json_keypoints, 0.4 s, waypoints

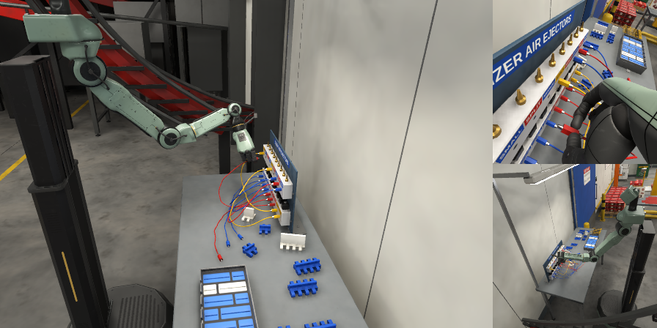R 735 113 206, 32 16 -93, -6 -98 -19, 0, tips 23 41 129, 27 67 131, 8 54 76, -14 52 67. Base. Camera 387 -1327 885, 19 88 -43, 98 -21 1
{"arm": {"points": [696.6, 93.3, 317.7, 735.3, 122.6, 207.4, 734.1, 103.0, 203.6], "thumb": [22.8, 41.5, 128.9], "index": [26.8, 66.7, 131.1], "middle": [8.4, 53.6, 75.9], "ring": [-13.5, 51.8, 67.5]}, "base": [0.0, 0.0, 0.000]}

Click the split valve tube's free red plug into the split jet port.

{"arm": {"points": [722.5, 91.8, 305.7, 759.4, 120.8, 194.8, 758.3, 101.1, 191.1], "thumb": [23.4, 52.2, 123.8], "index": [27.3, 54.9, 124.0], "middle": [8.3, 53.6, 76.2], "ring": [-13.5, 51.8, 67.4]}}
